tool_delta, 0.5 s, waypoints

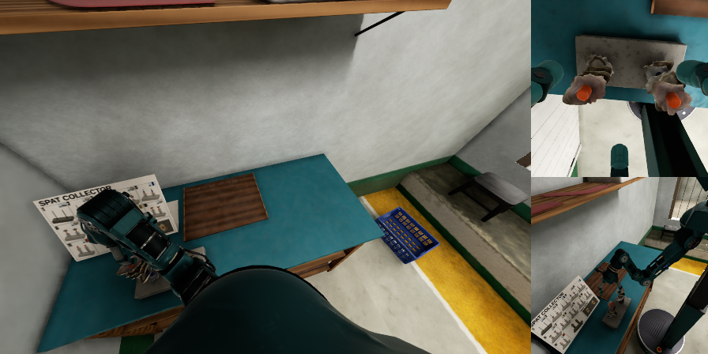R -399 530 200, -8 99 7, 98 9 -15, 106, tips 0 -61 153, 53 31 153, -53 30 152. Base. Camera 828, 0 77 64, 100 0 0

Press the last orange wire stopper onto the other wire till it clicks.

done
